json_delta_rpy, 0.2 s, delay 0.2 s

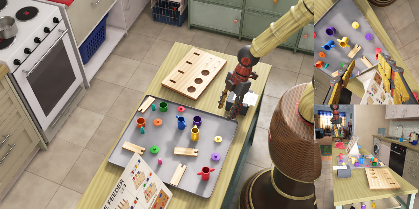R 415 29 325, 23 16 -96, -57 82 -1, 58. Base. Camera 557 1012 1580, 9 -63 -77, -100 -6 -7

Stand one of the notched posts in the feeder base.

{"arm": {"position": {"x": 8.7, "y": 39.6, "z": 1.5}, "rotation": {"roll": 0.6, "pitch": -0.8, "yaw": 2.0}}}
